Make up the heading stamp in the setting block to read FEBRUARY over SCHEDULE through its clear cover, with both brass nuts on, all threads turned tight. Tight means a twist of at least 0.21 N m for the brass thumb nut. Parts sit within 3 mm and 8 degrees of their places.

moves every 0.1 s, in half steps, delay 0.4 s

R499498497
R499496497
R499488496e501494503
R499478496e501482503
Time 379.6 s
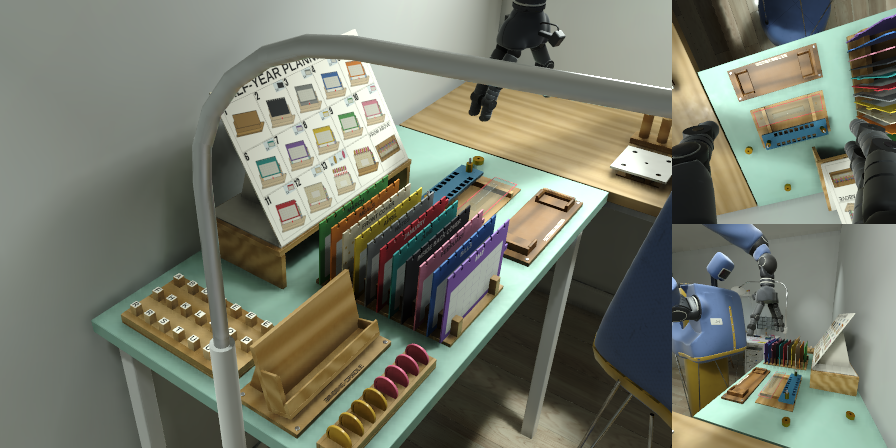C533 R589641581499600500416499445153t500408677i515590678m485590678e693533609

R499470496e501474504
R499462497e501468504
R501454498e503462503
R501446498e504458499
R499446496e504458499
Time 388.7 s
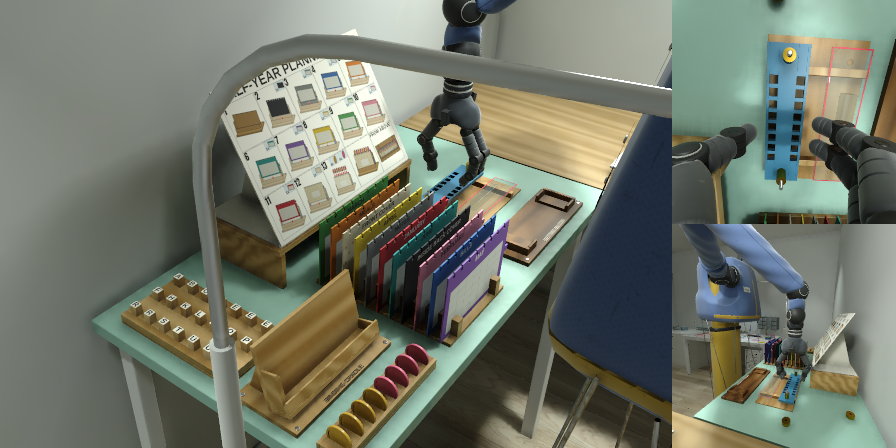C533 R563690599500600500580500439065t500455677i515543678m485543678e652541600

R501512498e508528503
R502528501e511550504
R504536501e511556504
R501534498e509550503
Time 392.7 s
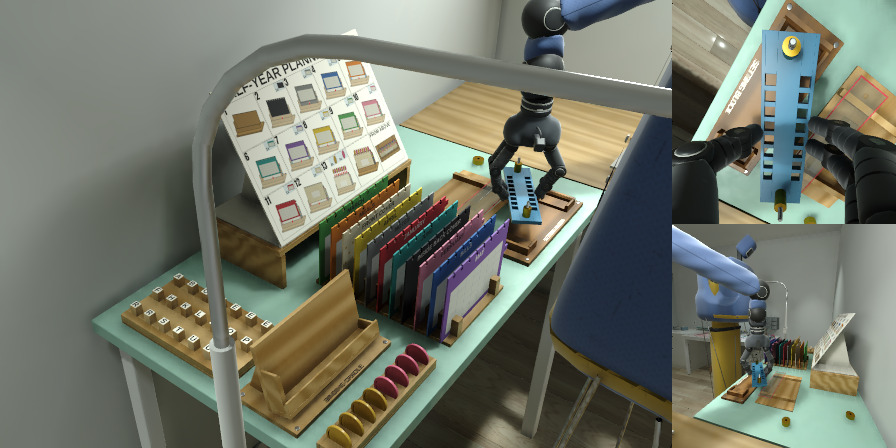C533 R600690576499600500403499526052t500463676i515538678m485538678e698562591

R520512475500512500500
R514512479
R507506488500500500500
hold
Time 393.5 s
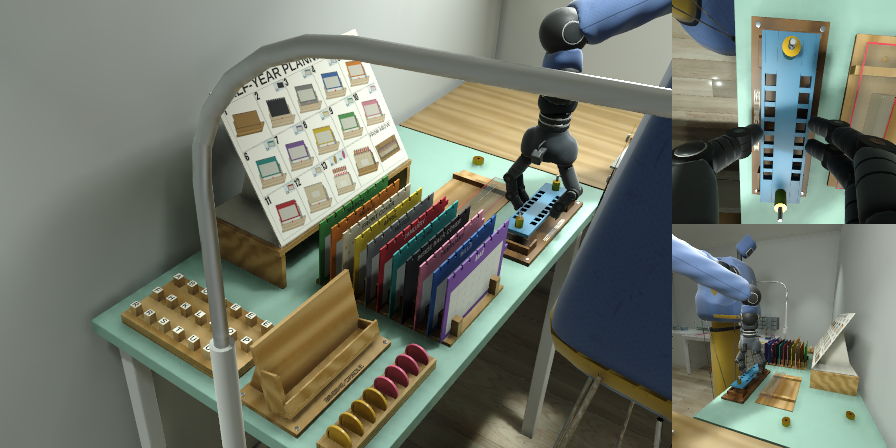C533 R606695569499600500420500560052t500463676i515538678m485538678e703564589

R503514497504502501500
R503516499
R501514498502500501500
R501514498
R499512497e495498502
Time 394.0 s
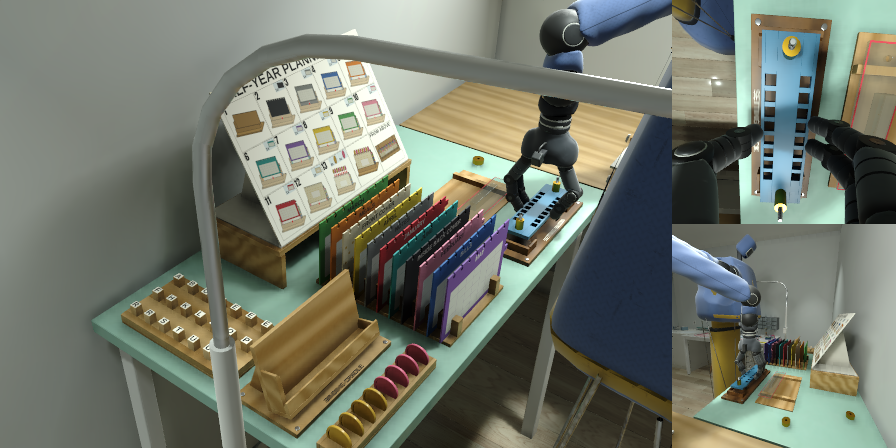C533 R607696569499600500420499560052t500463676i515538678m485538678e703565589

Re497496501
R501500498
hold
R501496496
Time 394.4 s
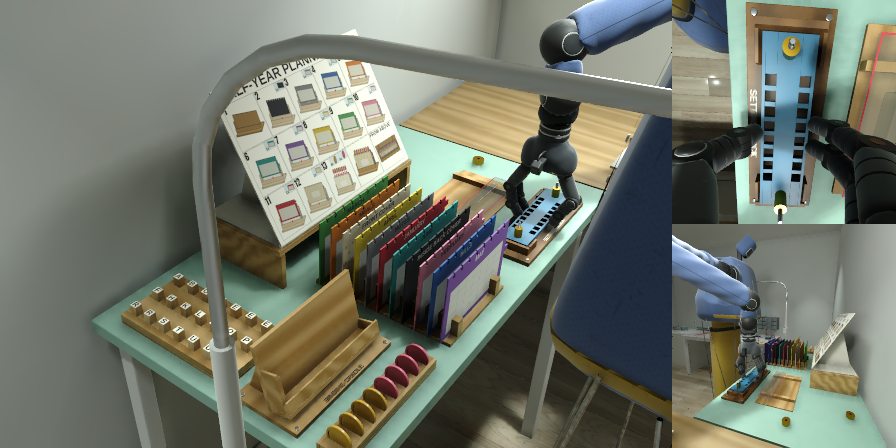C533 R607701570499600502420498560052t500463676i515537678m485537678e701566589

R501498496t500516496i500486497m500486497
Rt500505499i500495499m500495499
Rt500499500i500501500m500501500
Rt500498500i500502500m500502500
Rt500497500i500503500m500503500
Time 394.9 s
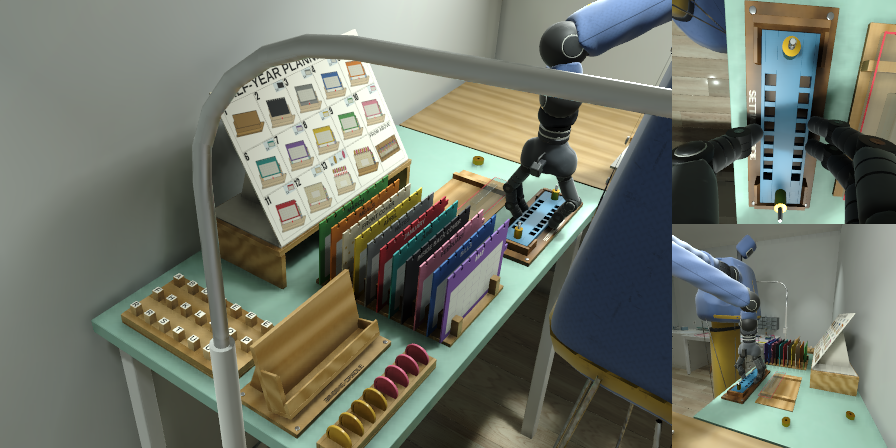C533 R607701570498600502420498560052t500463676i515538678m485538678e701566589

Ri500503500m500503500
hold
Rt500498500i500501500m500501500
R499492497t500496500i500502500m500502500
R499476497
R498460495500496500500t500504500i500496500m500496500
R484448486500480500500t500512500i500488500m500488500
R466440475501460498500
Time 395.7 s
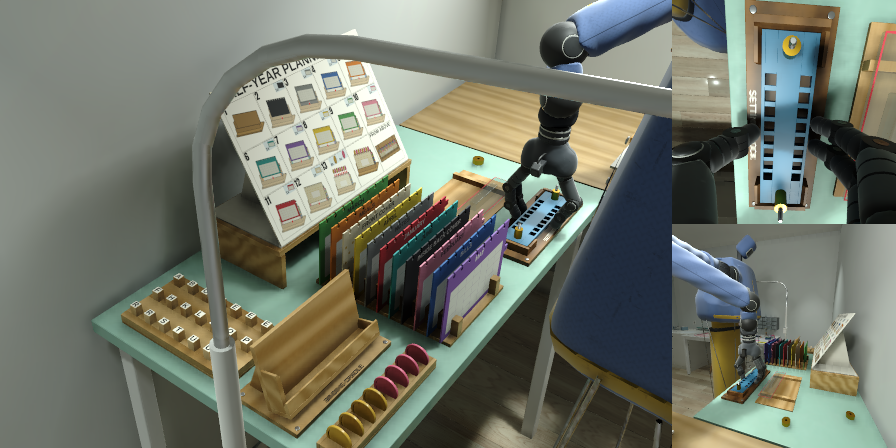C533 R607701570499600502420498560061t500459676i515542678m485542678e701566589

R447430464501438498500t500511500i500488500m500488500
R433426455500424500500t500511500i500488500m500488500
R430424452500418500500t500501500i500499500m500499500e427466527
R430422452501414498500t500505499i500496499m500496499
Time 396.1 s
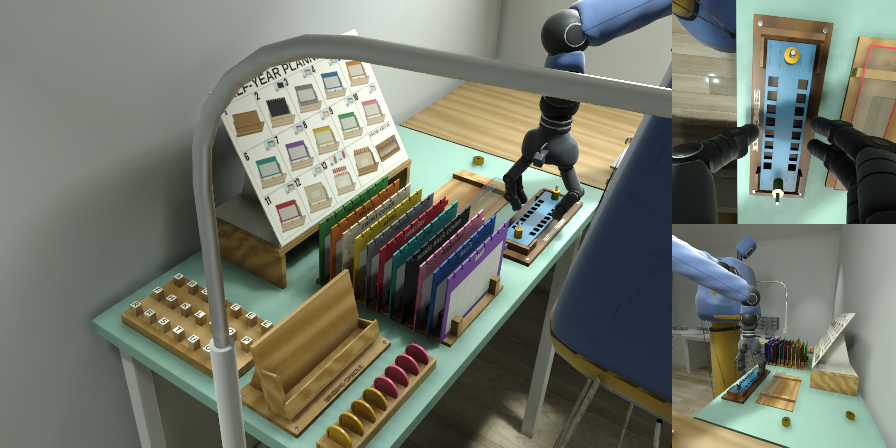C533 R604692568498600501414497551050t500463676i515536678m485536678e700563590

R430422452501416498500t500502500i500497500m500497500
R428426451498416499500
R423440447498416499500t500503501i500496501m500496501e400462517
R418460443501416498500t500502500i500498500m500498500e383464518
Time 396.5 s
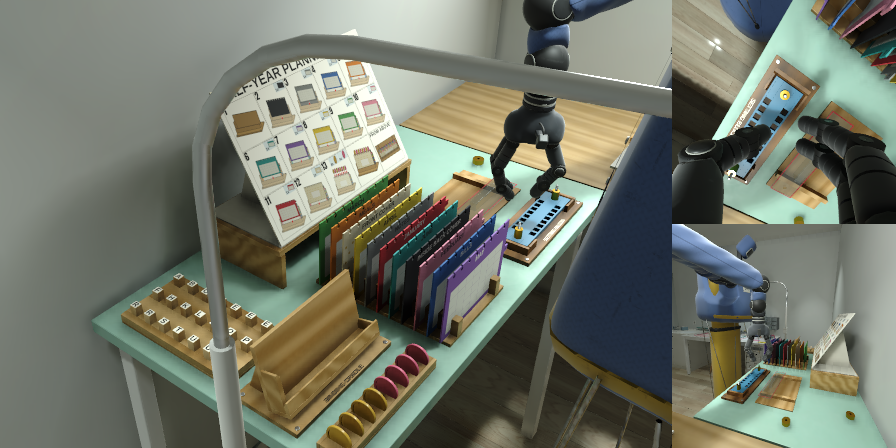C533 R592678560497600501400497502030t500473676i515525678m485525678e689558594

R410480438500416500500t500511496i500492497m500492497e374478512
R406494436500416500500t500503499i500497499m500497499
R408498437500418500500t500507498i500494498m500494498
R409498435500418500500t500497502i500501501m500502501
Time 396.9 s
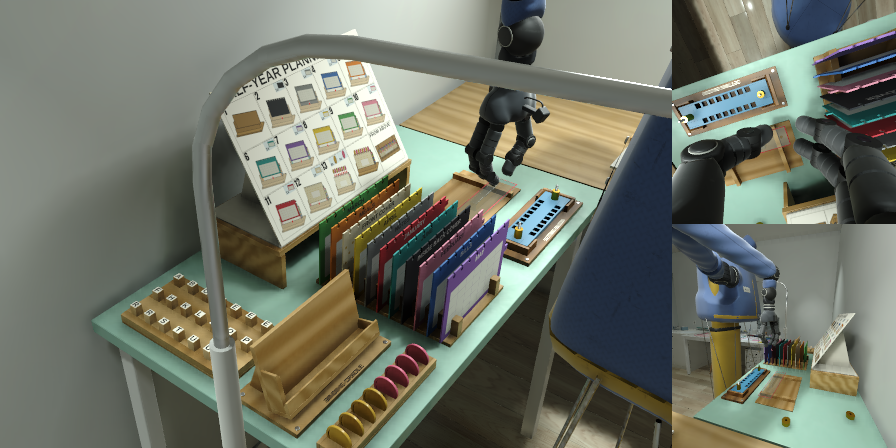C533 R576663549498600500420498441025t500475676i515523678m485523678e667550599

R409496435499416502500t500496502i500503501m500503501e380492485
R407496435499416502500e379488476
R408496437499416502500m500502501e387492472
R407496435499416502500i500501501e387496466
